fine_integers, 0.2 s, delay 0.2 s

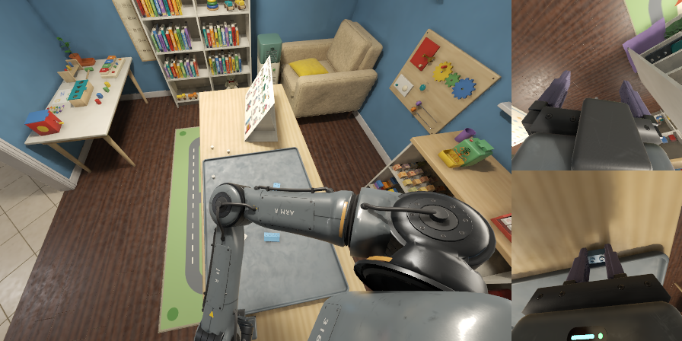R 182 47 17, 0 0 -100, 75 66 0, 30. L 207 611 97, 0 0 -100, 0 -100 0, 94. Base. Head -55 58. Camera 200 -57 833, 31 -44 -85, -82 -58 0
18173,4690,1716,-13023,-28585,57,3032,20695,61084,9738,31414,-3,0,9400,0,0,0,-9580,10067

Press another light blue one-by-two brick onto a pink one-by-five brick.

18706,4129,4126,-13618,-28302,48,37,20656,61084,9761,31415,-6,-3,9400,-16,-12,-2,-9577,10066
